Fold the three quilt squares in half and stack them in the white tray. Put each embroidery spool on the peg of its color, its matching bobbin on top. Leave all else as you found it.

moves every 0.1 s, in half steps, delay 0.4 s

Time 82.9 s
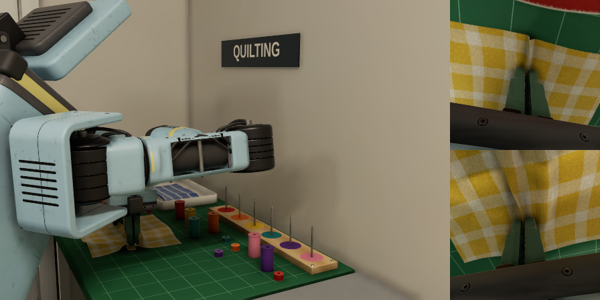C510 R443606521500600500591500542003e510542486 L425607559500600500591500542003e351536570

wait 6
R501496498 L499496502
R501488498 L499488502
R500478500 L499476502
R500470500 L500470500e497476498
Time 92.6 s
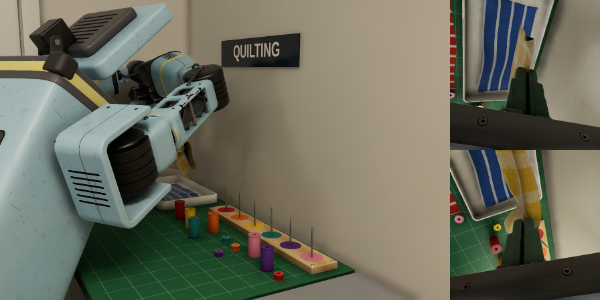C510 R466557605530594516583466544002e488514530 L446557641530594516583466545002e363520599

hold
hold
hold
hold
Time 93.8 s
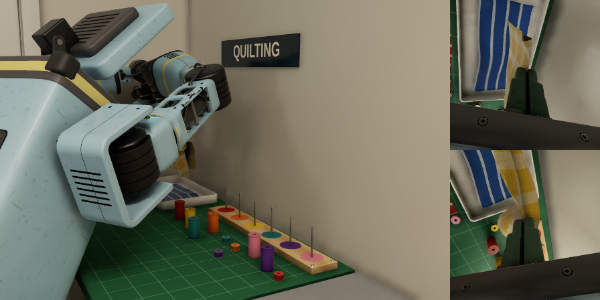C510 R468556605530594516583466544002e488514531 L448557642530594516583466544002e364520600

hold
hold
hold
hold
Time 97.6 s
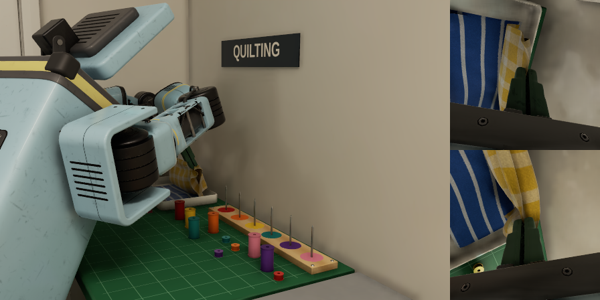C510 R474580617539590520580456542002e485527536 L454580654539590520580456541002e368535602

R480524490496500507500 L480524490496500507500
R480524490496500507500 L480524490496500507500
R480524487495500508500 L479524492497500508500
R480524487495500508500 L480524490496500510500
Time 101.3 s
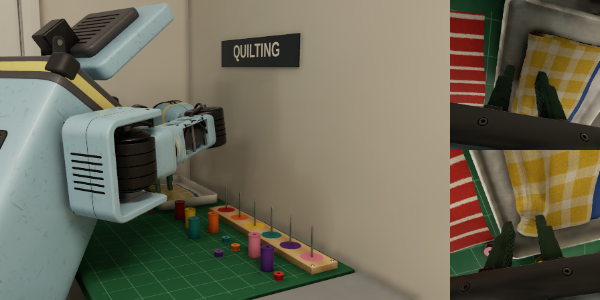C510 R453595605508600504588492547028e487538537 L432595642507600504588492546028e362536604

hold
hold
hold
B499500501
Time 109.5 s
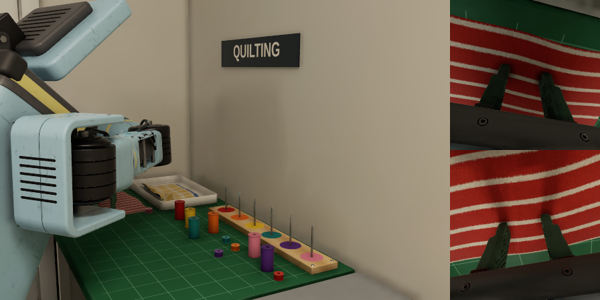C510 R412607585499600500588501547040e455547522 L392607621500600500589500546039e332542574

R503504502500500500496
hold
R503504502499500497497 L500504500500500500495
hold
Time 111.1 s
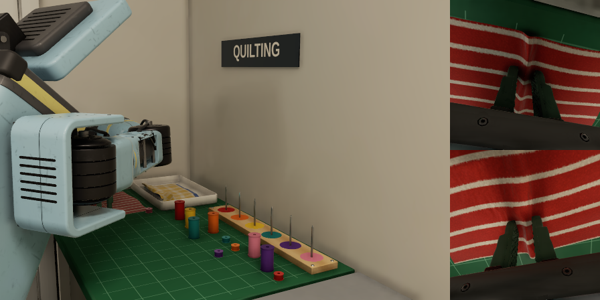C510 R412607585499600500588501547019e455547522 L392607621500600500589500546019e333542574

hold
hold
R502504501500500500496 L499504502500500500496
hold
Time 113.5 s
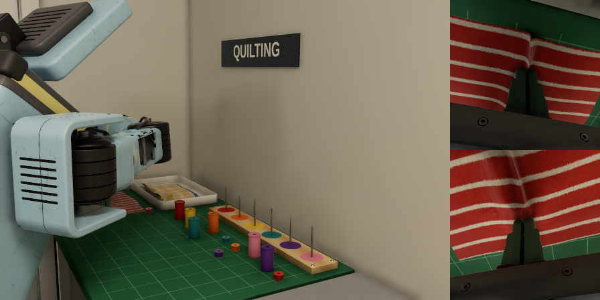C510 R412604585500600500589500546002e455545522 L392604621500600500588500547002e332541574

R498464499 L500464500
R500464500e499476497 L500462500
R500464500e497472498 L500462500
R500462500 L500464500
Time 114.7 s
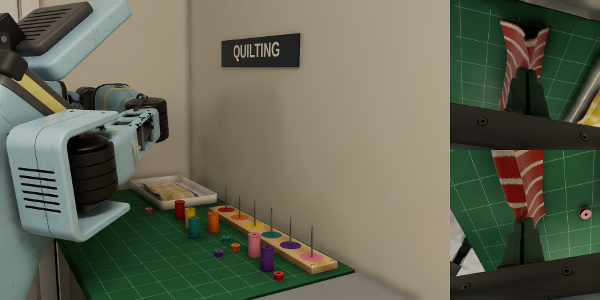C510 R412581585500600500588500547002e453532521 L392581621500600500589500547002e333529573

R522470502505498492500 L520470498505498492500
R529472502507496488500 L524472499507496488500
R532478501507496488500 L527478498507496488500
R535480501507496488500 L530482497507496488500e499484497
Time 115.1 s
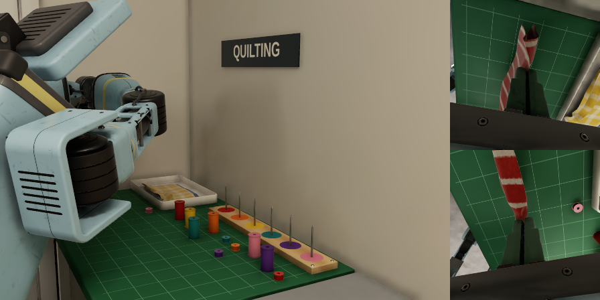C510 R413572585500600500588500547002e453528521 L393572621500600500588500547002e335526572

R537484502506496487500e520478491 L532482498507496488500e499488494
R537484502506496487500 L532482498508496486500e497496501
R538482503508496486500 L532484498507496485500e497498501
R537486502507494488500 L532486498506496487500e497498498
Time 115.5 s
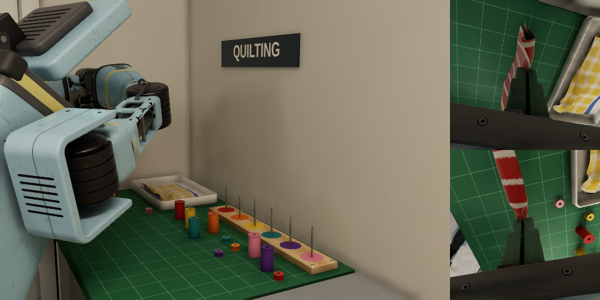C510 R418566585507600504587492548002e456524519 L397566621507600504587492548002e334523571

R538482503507496488500 L534482498507496488500e499496497
R537484502507496488500 L533484497507496488500e501494498
R532486501505496489500 L527488498507496488500
R528488501505496489500 L522488499506496490500
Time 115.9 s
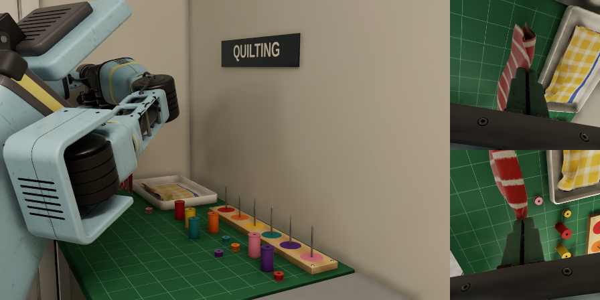C510 R427562585517598511584480550002e460520517 L404562620517598510584480550002e334522571

R521490501505498492500 L516490501504498493500
R514494500 L513492498503498495500
R507496500501500498500 L507496500
hold
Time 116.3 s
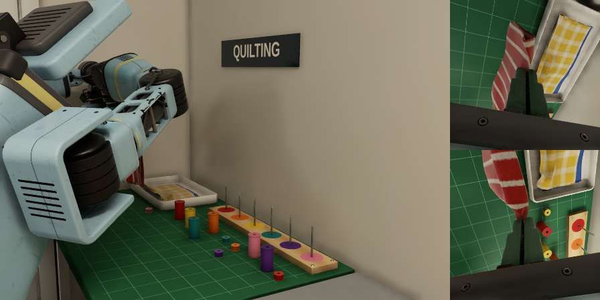C510 R435559586525596516580471552002e464517515 L411559620525595516580470552002e334521571

hold
hold
hold
hold
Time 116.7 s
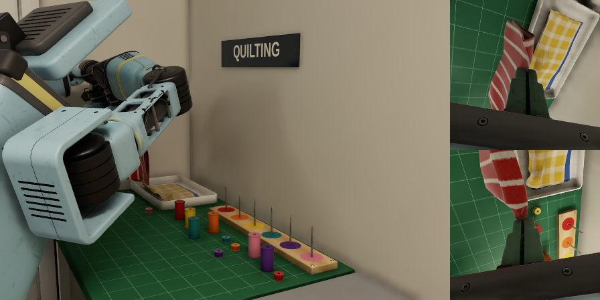C510 R438557586528594519578466552002e466516514 L414557619528594519578466552002e334520570

hold
hold
hold
B502500499
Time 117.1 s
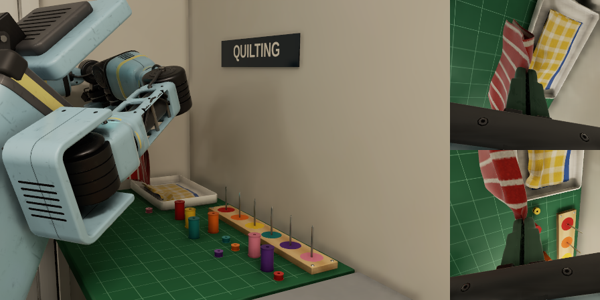C510 R438557586529594519578466552002e466515514 L414557620528594519578466552002e334520571

B512499494
B527498487
B542497480
B551496476
B552496475
B545496478
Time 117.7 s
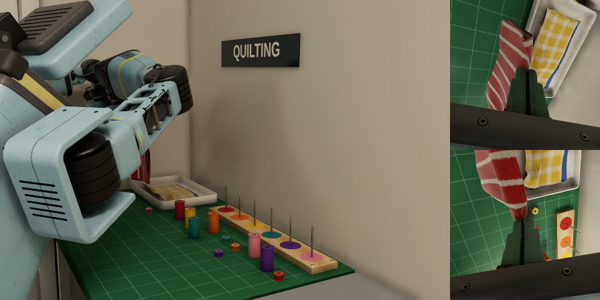C510 R440556587529594519579465551002e468515515 L417556621529594519579465551002e336520572

B532497484
B516499492
hold
hold
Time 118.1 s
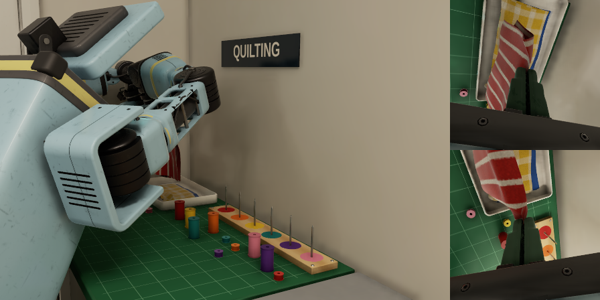C510 R462557602530594516583466545002e482516526 L441558638530594516582466546002e354520592

hold
hold
hold
hold
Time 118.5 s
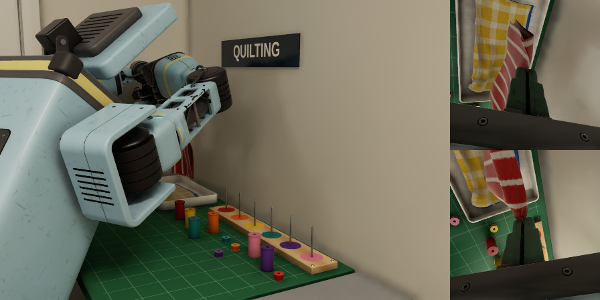C510 R468557606530594515584466543002e489516531 L448558642530594515583466544002e363520601

hold
hold
hold
hold
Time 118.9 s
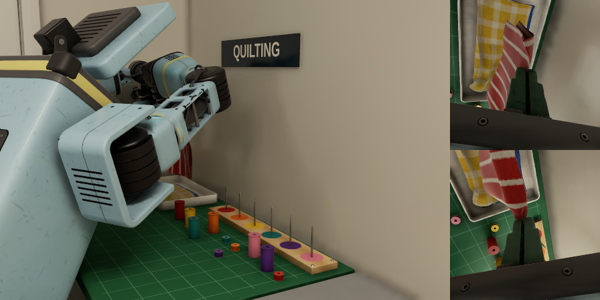C510 R468557605530594516583466544002e488516531 L447557641530594516583466544002e363520600

hold
hold
hold
hold
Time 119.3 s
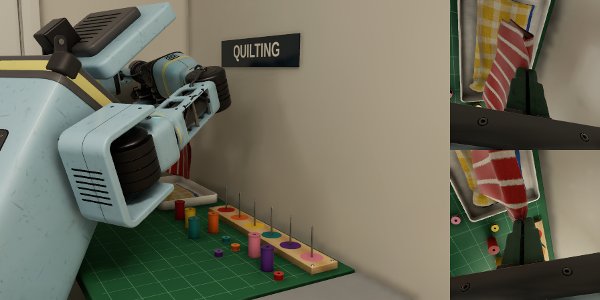C510 R468557605530594516583466543002e488516531 L447557641530594516583466544002e363520601

hold
hold
hold
hold
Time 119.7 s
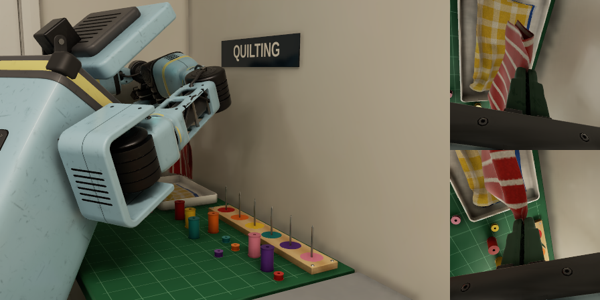C510 R468557605530594516583466543002e488516531 L447557641530594516583466544002e363520601

hold
hold
hold
hold
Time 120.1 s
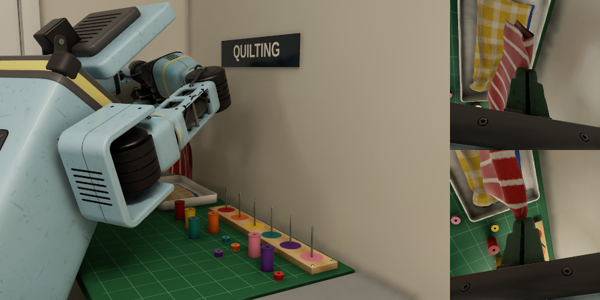C510 R468557605530594516583466543002e488515531 L447557641530594516583466544002e363520601

hold
R504504505501500498500 L504504505501500498500
R508506510 L507506511
R511510516502500497500 L511510516502500497500
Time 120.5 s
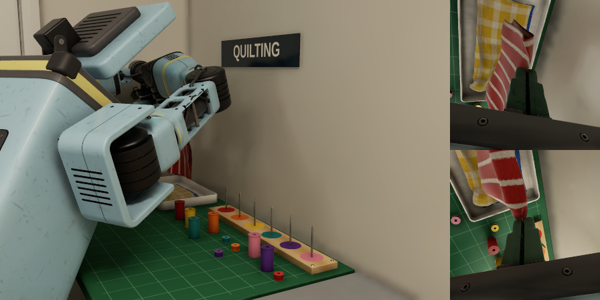C510 R468557605530594516583466543002e488516531 L447557641530594516583466544002e363520601

R514512518503500495500 L514514518503500495500
R515512521504500493500 L515516521504500493500
R515512521504500493500 L516514524504500493500
R517514522504500493500 L516514524503500495500
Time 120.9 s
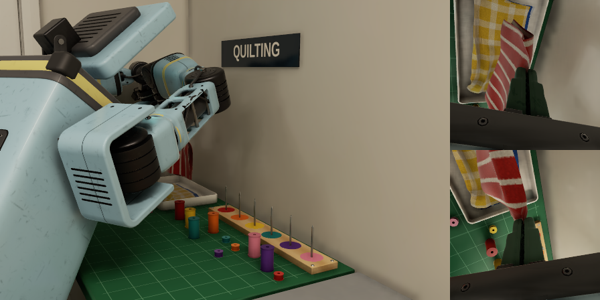C510 R468558606531594516583465543002e488516531 L448558642531594516583465544002e364521601

R517514522503500495500 L517516522503500495500
R517514522503500495500 L516516524504500493500
R515514521504500493500 L516514524504500493500
R518514521505500492500 L517516522504500493500
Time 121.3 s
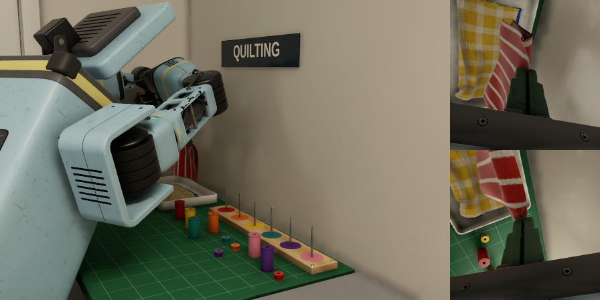C510 R472560610535592518582461542002e486518533 L451561647535592518581461543002e366523601

R518516521504500493500 L518518521504500493500
R517520518501498494500 L514520518504500493500
R515522514501500494500 L514522516
R514522511503500495500 L516524512502500497500
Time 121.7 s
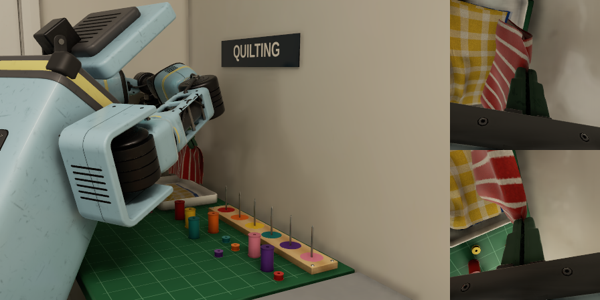C510 R476564616539590521580456541002e484520534 L455565652539590521579456542002e370526600

R515524510502500497500 L515526510503500495500
R515526507502500497500 L512528507
R507528504e504506498 L506526506
R495526497499500502500 L495524497499500502500
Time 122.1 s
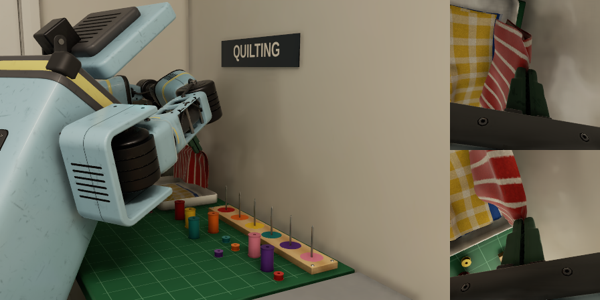C510 R479569619543587522577451541002e483523536 L459569656543588522578452541002e373530600

R483522489496500507500 L482524491499500506500
R478522486495500508500 L476522490496500510500
R477522488494500510500 L477520488494500510500
R477522488494500510500 L477520488494500510500
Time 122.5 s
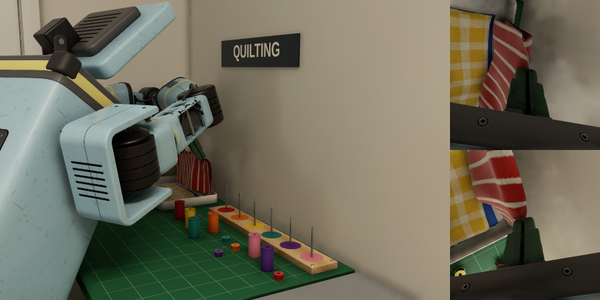C510 R481575621545586523576450540002e483526536 L461575657544587523577450540002e375533600

R477522488496500510500 L477522488495500508500
R478522486496500510500 L477522488495500508500
R478524486495500508500 L477522488496500510500
R478524486495502508500 L479522489496500510500
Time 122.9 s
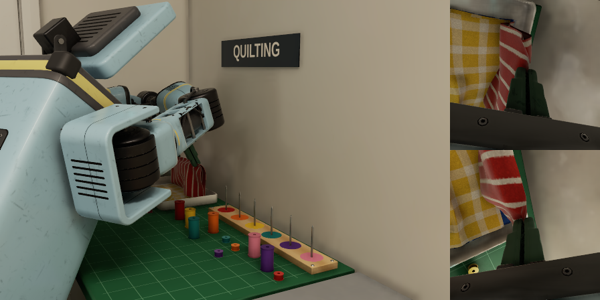C510 R477579618539590521579456542002e484528536 L457579655539589521579455541002e372534601

R477522488495500508500 L478522491496500507500
R479522489496500507500 L478522491496500507500
R480524490496500507500 L479524489496500510500
R480524487495500508500 L479524489496500510500
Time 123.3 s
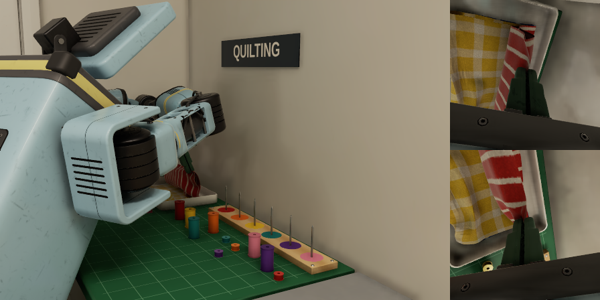C510 R472584615532593517582463543002e485531536 L451585652532593517583463543002e369535602

R480522487495500508500 L479522489495500508500
R477522488495500508500 L476522490495500508500
R477522488495500508500 L477520488496500510500
R478522486495500508500 L477520488496500510500
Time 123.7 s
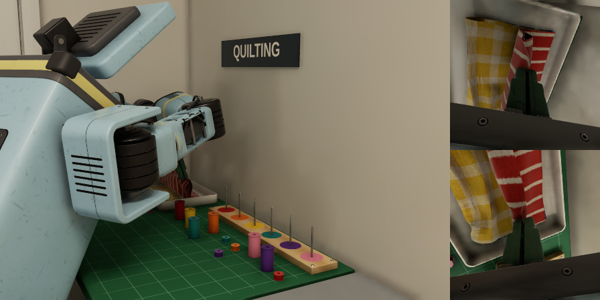C510 R467589613527595514584469544002e485533537 L447590650527595514585470544002e366537603

R478520486494500510500e500506500 L477518488494500510500
R479516489495500511500 L477518488494500510500
R480512490495500508500 L479514492496500510500
R486512492496500507500 L485512493
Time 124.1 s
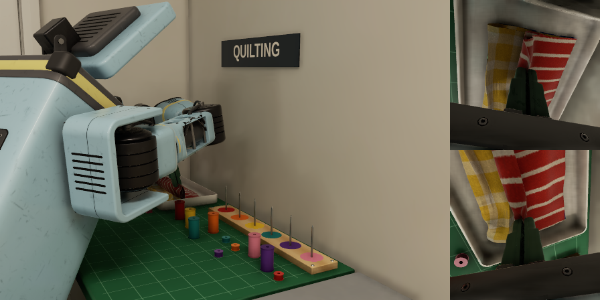C510 R462594610521597511586477545002e486537537 L442594647521597511586477545002e364538603

R490508494 L490508496498500503500
R496504495499502502500
hold
hold
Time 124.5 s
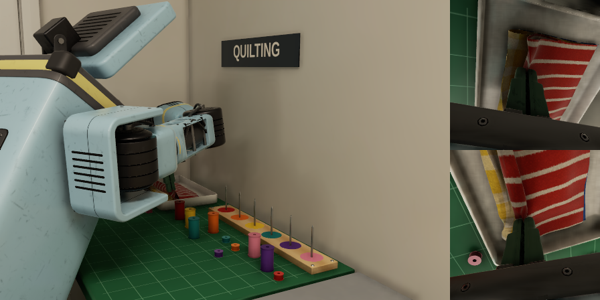C510 R457597608514599507587484546002e486538537 L437598645514599508588484546002e363539604

L500500500
hold
R498500499 L498500499501500503500
R495500497499502502500
R492500495 L496498500499502502500
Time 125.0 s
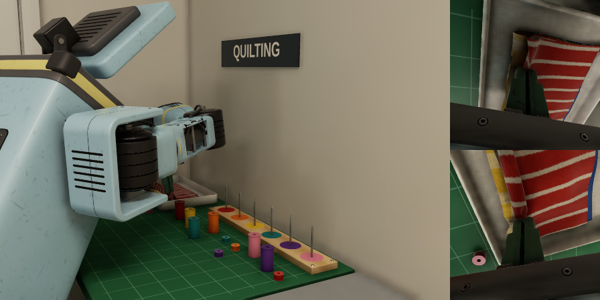C510 R456598608512599507588486546002e486539537 L436599644513599507588485546002e362539604

R492500495499502502500 L494498499499504502500
R490498494498504503500 L494498499499504502500
R490498494498504503500 L495500497501504503500
R490498494499504502500 L497500498501504503500
R492500495499504502500 L496500500
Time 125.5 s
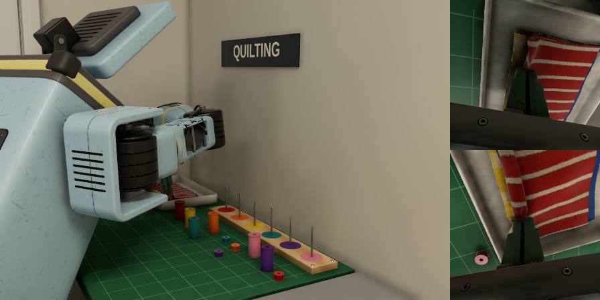C510 R456598607512599506588486545002e486539537 L436599644512599507588486545002e363539604

R493500496 L496500500499502502500
hold
R498500499
hold
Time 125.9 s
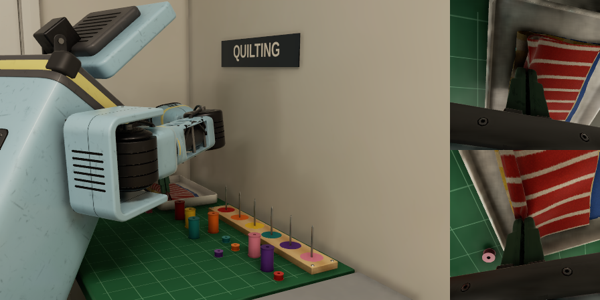C510 R454598606510599505589488543002e486539537 L435598643511599506590488543002e362538604

hold
R499498497500500500510 L498498499499500502510
R498498496500500500514 L497498498499500502514
R497496498 L497498498
R496496500500502500520 L497498498500500500506
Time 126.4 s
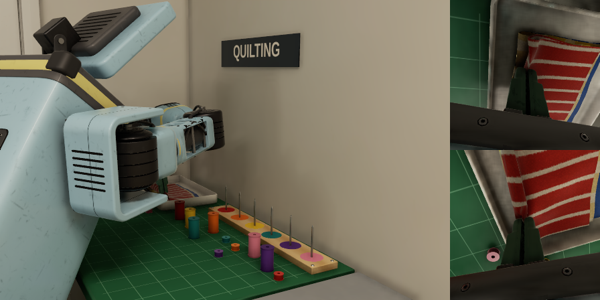C510 R452598605510599505590489542002e486540537 L434598643510599505590489542002e362538604

L497496498
R497498498499500502526 L497496498500500500506
R497498498
R497498498 L498498499
